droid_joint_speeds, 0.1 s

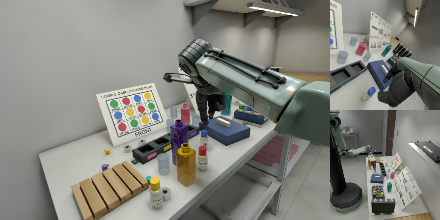R joints -21 2 108 -39 -91 63, 549 44 134, 7 -7 -100, 66 -75 9, 15, tips 20 32 148, 20 81 150, 8 52 89, -13 48 80. Torso joints 786. Base. Camera 22 320 378, 92 -21 -33, -25 -97 -7

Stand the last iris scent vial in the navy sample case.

[-0.04, -0.04, -0.15, -0.01, 0.12, 0.15, 0.87, 0.000, 0.000, 0.000, 0.000, 0.000, 0.000, 0.000, 0.000, 0.000, 0.000, 0.000, 0.000, 0.000, 0.000, 0.000, 0.00]
